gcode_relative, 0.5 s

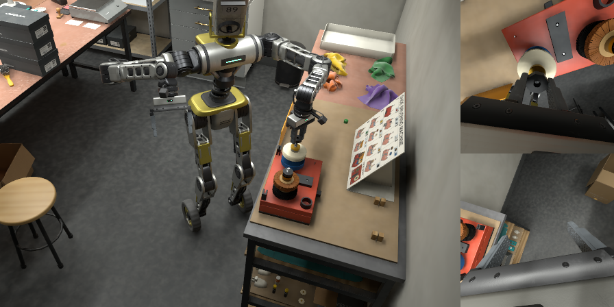R 441 -399 351, 55 -15 -82, -26 -97 0, 110. L 533 77 229, 0 0 -100, 22 -97 0, 36. Base. Camera 1479 -720 1232, -65 35 -67, 44 90 3

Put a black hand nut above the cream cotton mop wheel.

T2 G91 G1 X-0.1 Y0.3 Z-18.5 A0.0 B0.0 C0.0 S26.1
